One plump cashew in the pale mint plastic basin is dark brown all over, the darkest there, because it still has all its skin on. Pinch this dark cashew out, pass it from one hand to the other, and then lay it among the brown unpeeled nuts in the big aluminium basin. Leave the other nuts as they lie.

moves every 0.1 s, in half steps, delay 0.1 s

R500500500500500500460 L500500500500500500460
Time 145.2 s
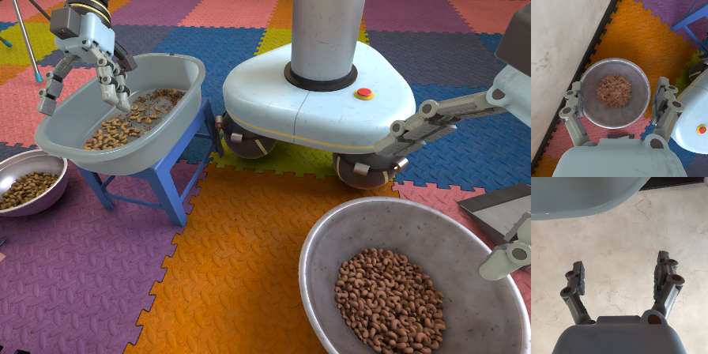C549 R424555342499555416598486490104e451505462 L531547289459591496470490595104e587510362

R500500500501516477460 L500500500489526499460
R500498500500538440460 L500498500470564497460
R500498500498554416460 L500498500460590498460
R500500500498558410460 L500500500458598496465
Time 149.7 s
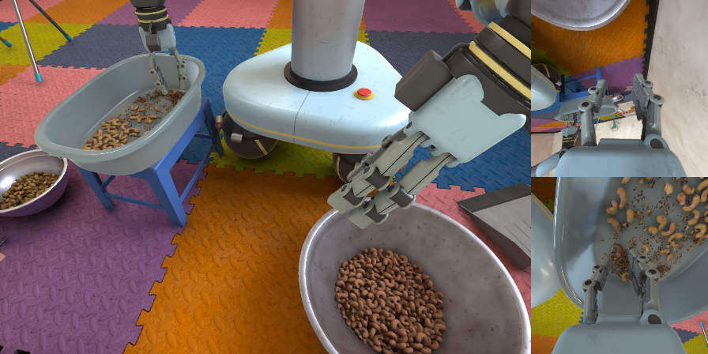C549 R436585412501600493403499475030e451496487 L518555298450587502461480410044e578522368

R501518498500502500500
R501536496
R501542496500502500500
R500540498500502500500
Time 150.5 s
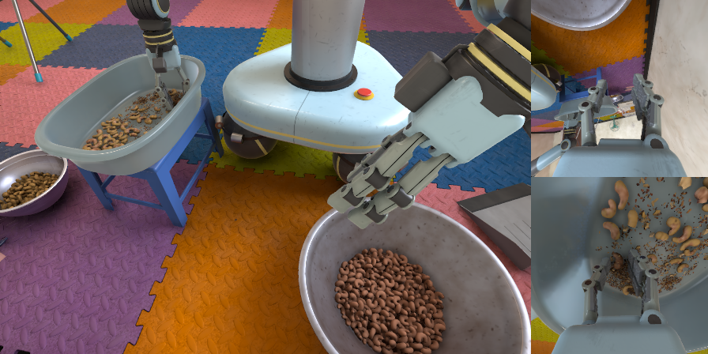C549 R436596411501600493403499477030e457502483 L518555298450587502461480410044e578522368

R500500500
R500500500500500500481
hold
hold
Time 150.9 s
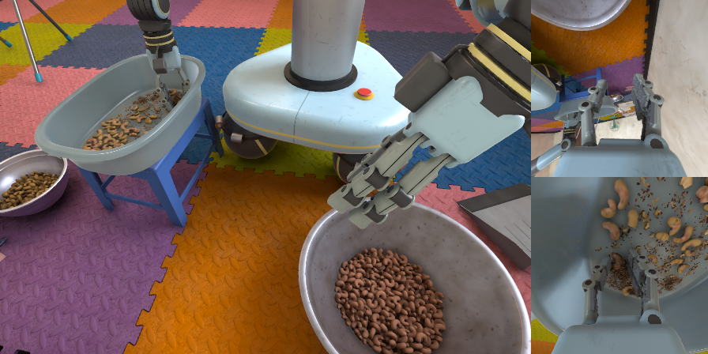C549 R436597411501600493403499477025e457502482 L518555298450587502461480410044e578522368

hold
hold
hold
R500496500
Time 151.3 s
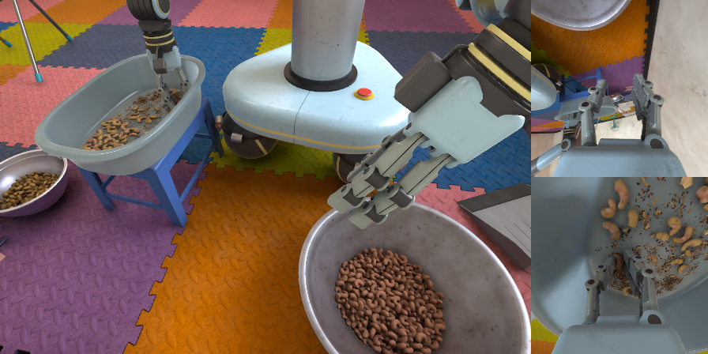C549 R436597411501600493403499477015e457502482 L518555298450587502461480410044e578522368

R500484500
R498466499
R497440497
R495418495
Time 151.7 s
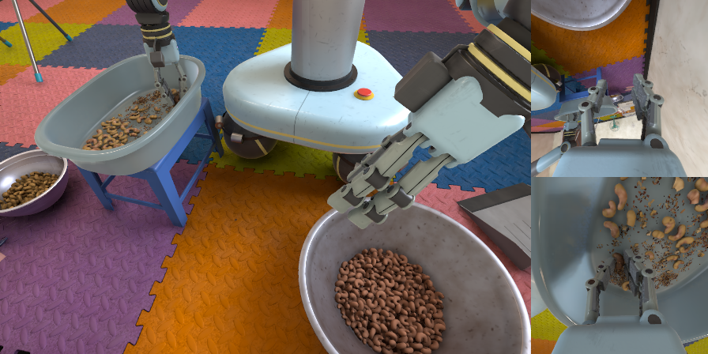C549 R436591411501600493403499477015e455501484 L518555298450587502461480410044e578522368

R495408495
R497414495
R499446496
hold
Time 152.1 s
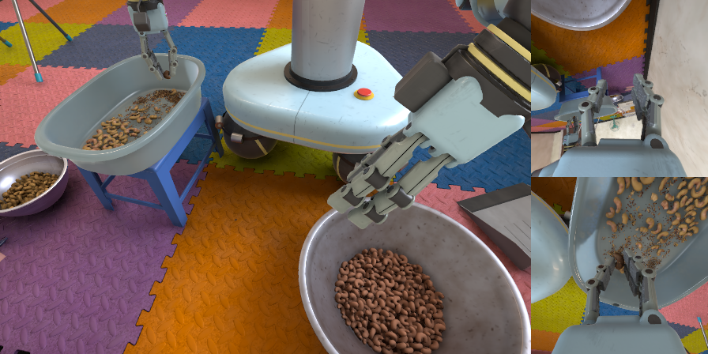C549 R435573410501600493403499477015e443492489 L518555298450587502461480410044e578522368

hold
hold
hold
hold
R506476484494504493500 L493498504500500506500
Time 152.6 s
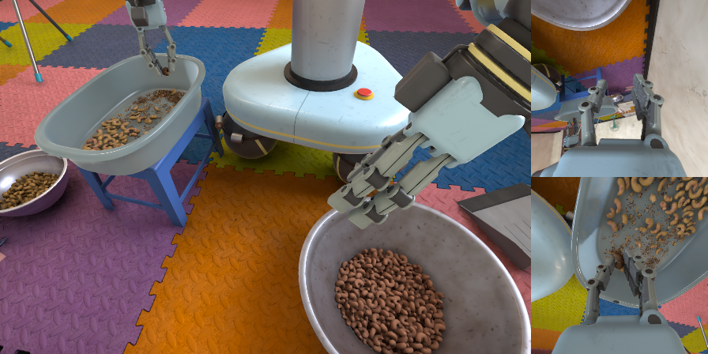C549 R435573410501600493403499477015e441491489 L518555298450587502461480410044e578522368

R517454463488506486500 L484498508500500510500
R531454435485508481500 L479500514501500512500
R540470412484510479500 L477500514501500512500
R545486400484510477500 L477498514501500514500
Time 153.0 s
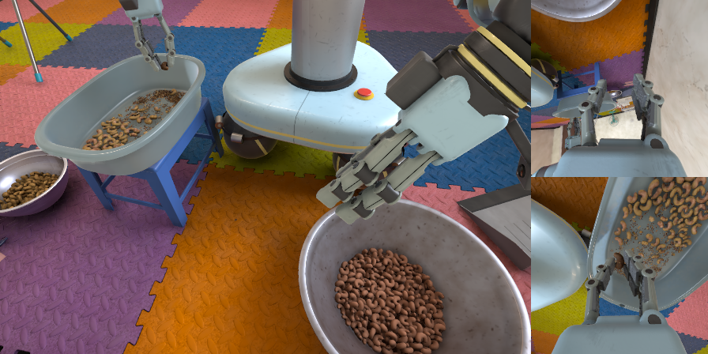C549 R440565400510598485402507481015e436491487 L515555300445583502463478410044e578522370

R547494398482510476500 L476498512500500515500
R549498397482510476500 L477500514500500515500
R547498398484510475500 L476500512501500514500
R546498396484508475500 L476500512501500514500
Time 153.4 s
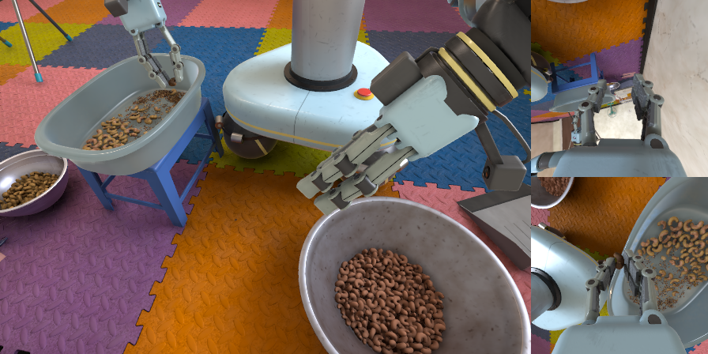C549 R450564378525593472403523487015e450507474 L510555303436577503465474410044e578523373

R546498396484508475500 L476500512500500515500
R547498398484508475500 L476502512500500515500
R547498398485510475500 L476502512501500514500
R547498398485510475500 L476502510501500514500
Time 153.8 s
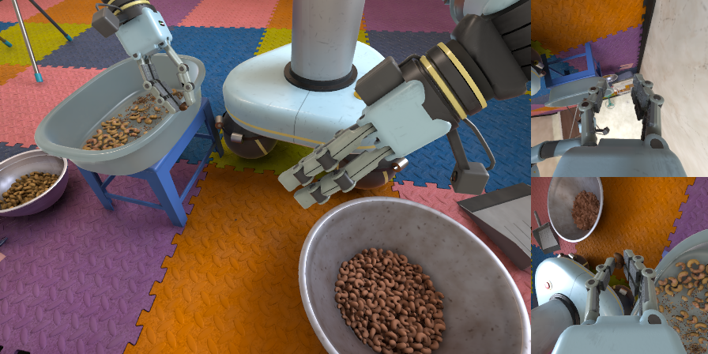C549 R460564356540583460408539489015e463518456 L505555305429570503468471410044e577523376

R547498398485508475500 L476502510501500514500
R545498398485508475500 L476504510500500515500
R545498400487508474500 L475504508500498515500
R545498400487506474500 L475506508501498514500
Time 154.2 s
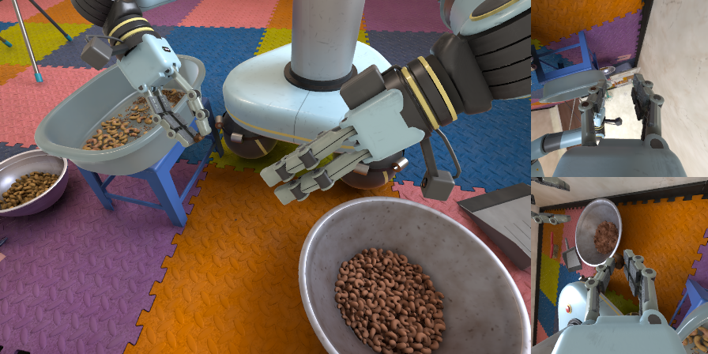C549 R470563333552569450417554489015e471522437 L499556308422562503471468410044e576523379

R542498405487506474500 L475506506501500514500
R535500417488506478500 L477506506500500515500
R529500435492506484500 L478506503499500513500
R516500463496504491500 L482508502500500508500
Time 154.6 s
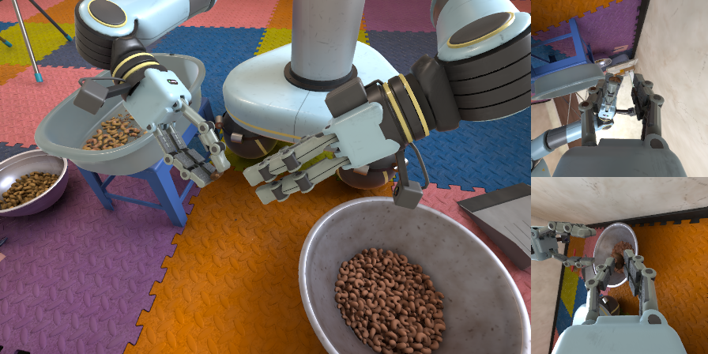C549 R479563314561555442427567487015e474522421 L494558309416554503475466409044e574523380

R503500489499502496500 L486506501
L492504502500500502500
hold
R499502502
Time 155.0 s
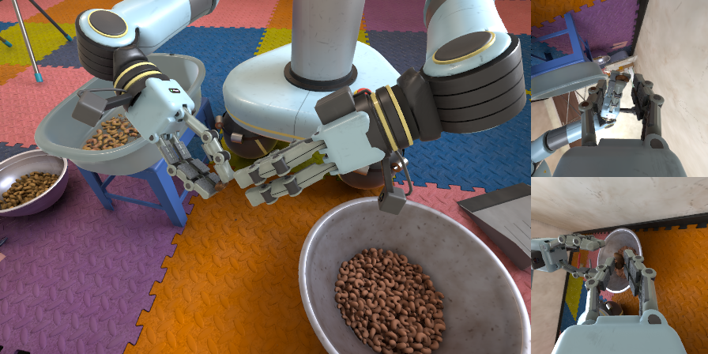C549 R480563311562552441429569487015e474522418 L491559309414552503476466409044e572523380

hold
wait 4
L485504498
L470508495
L462514495
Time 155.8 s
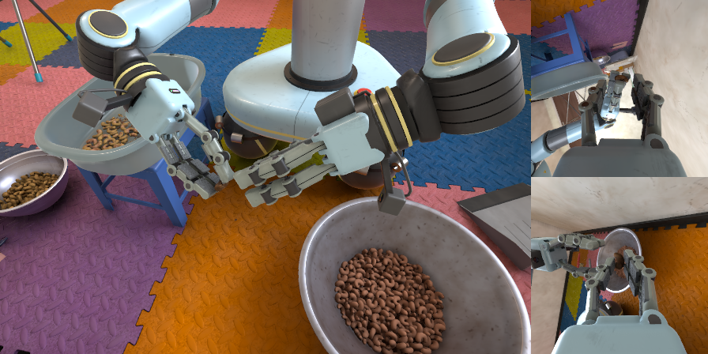C549 R480563311562552441429569487015e474522418 L491560309414552503476466409044e571523380

L465518499
L471514501
L482510502
L492504500
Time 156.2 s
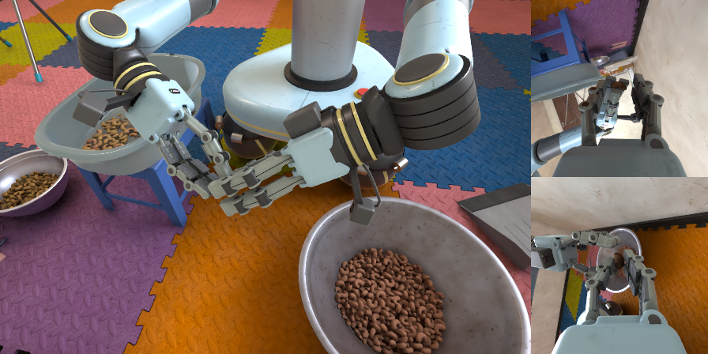C549 R480563311562552441429569487015e474522418 L483563309414552503476466409044e564522379

hold
hold
L500498500500500500480
hold
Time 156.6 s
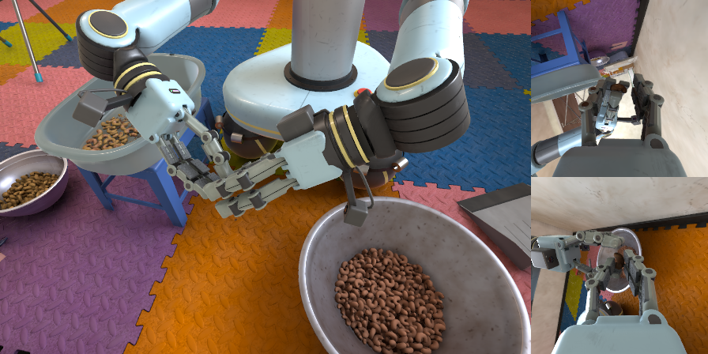C549 R480563311562552441429569487015e474522418 L482563309414552503476466409044e563522378

hold
hold
hold
hold
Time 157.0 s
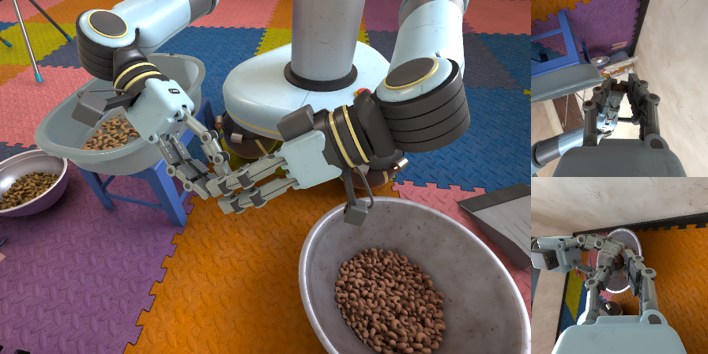C549 R480563311562552441429569487015e474522418 L482563309414552503476466409028e563522379

L500500500500500500495
hold
hold
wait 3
R500500502500498500514
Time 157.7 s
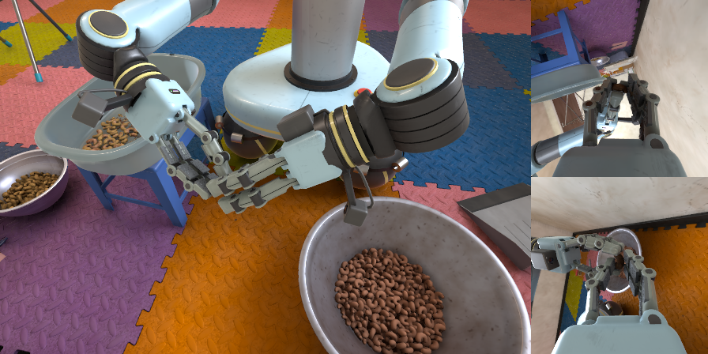C549 R480563311561552441429569488015e474522418 L482564309414551503476466409027e563522379

hold
hold
hold
R497494503
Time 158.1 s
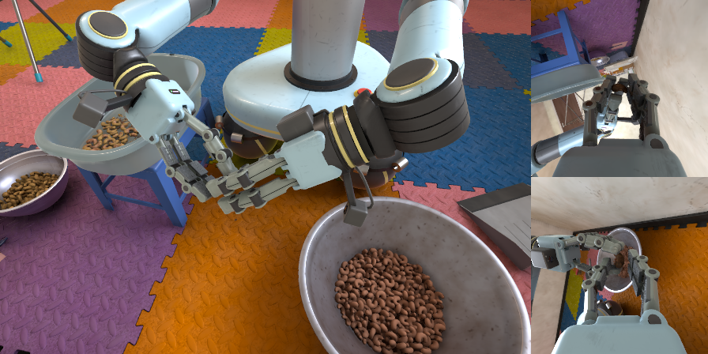C549 R480563311562552441429569487030e474522418 L482564309414552503476466409027e563522378

R488488511
R477480522 L513508503500500498500
R467470533 L536524505497498495500
R459462541498500500520 L560542508495494487500
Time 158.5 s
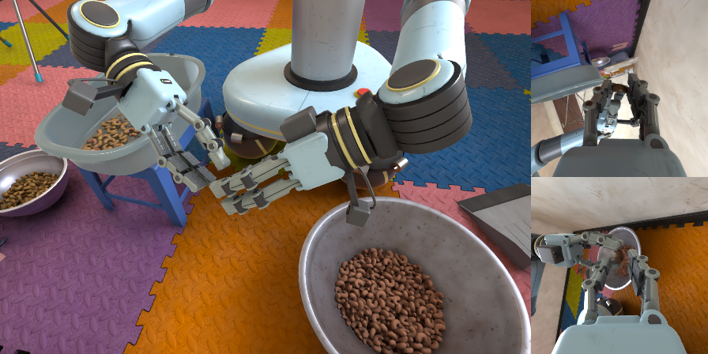C549 R476560314562552442429569487029e472522420 L484565309415553503475466409027e564522379

R454460547 L577556510493490479500
R457462542 L585562512492488475500
R466468535 L592566512489488474500
R477478522 L592566512489488472500
